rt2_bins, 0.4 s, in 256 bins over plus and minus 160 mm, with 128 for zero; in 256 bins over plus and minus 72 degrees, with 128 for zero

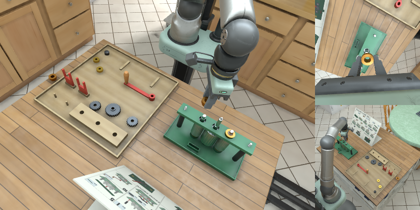R 493 295 231, 0 -1 -100, -86 -50 0, 30. Base. Camera 924 331 718, -54 -25 -81, -54 84 10

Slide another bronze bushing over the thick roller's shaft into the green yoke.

0 126 173 116 128 128 128 253 128 128 128
